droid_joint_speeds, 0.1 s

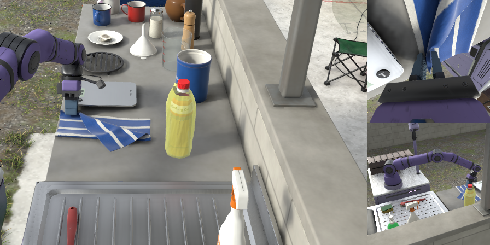R joints -69 74 8 46 -14 85 79, 493 650 6, -2 -42 -91, -3 -91 42, 16. Camera 683 -922 977, 10 84 -54, 99 -8 7

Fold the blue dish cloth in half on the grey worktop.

[0.11, -0.44, 0.07, 0.70, 0.05, -0.74, 0.04, 0.92]
